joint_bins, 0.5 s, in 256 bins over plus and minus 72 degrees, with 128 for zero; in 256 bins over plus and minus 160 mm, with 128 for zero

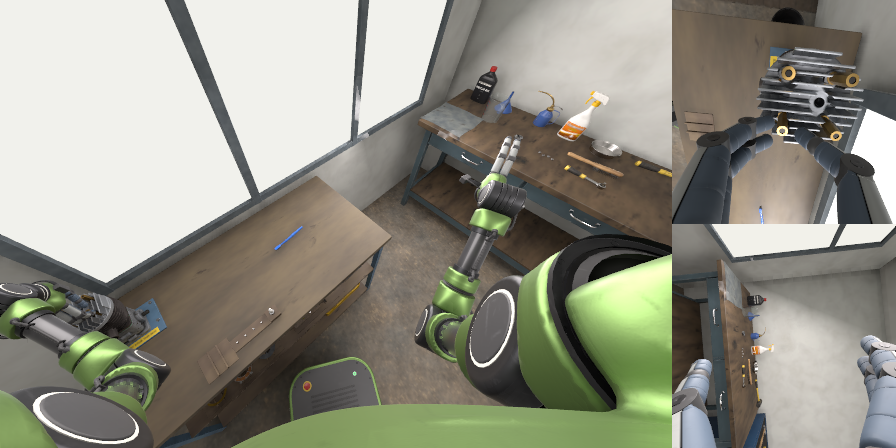R joints 40 10 121 0 -80 0, 547 -613 536, 77 -64 0, 0 0 100, 126, tips 0 -87 139, 12 86 140, -12 85 140. L joints 53 26 79 15 -68 156, 465 691 283, -1 0 -100, 86 51 0, 22, tips 0 20 146, 12 -19 147, -12 -19 147. Torso joints 834. Base. Camera 104 -15 1029, 56 -12 -82, -22 -98 0

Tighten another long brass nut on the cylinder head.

128 128 128 128 128 128 254 128 128 128 128 128 128 128 128 128 128 128 126 128 130 127 45 128 128 128 128 128 128 128 128 128 128 128 128 128
